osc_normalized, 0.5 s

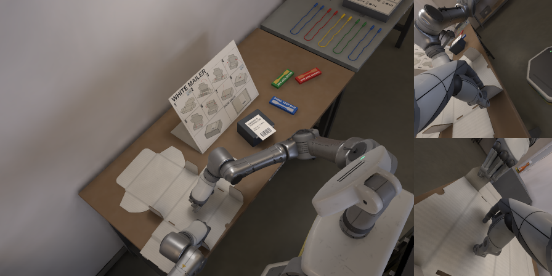R 551 -10 18, 22 1 -98, 0 100 1, 41, tips 12 11 134, 15 88 134, 7 47 78, -11 44 70. L 452 123 51, 8 0 -100, 0 100 0, 0, tips 19 -44 122, 20 -57 123, 7 -48 76, -11 -44 68. Base. Camera 96 428 1376, 37 -43 -82, -81 -58 -7

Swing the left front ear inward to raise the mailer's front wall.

[0.000, 0.000, 0.000, 0.000, 0.000, 0.000, 0.13, 0.000, 0.000, 0.000, 0.000, 0.000, 0.000, 0.000, 0.000, 0.000, 0.000, 0.000, 0.000, 0.174, -0.017, 0.058, 0.006, 0.240, -0.007, 0.99, 0.000, 0.000, 0.000, 0.000, 0.000, 0.000, 0.001, -0.001, -0.028, 0.000, -0.007, -0.030, 0.000, 0.000, 0.000]
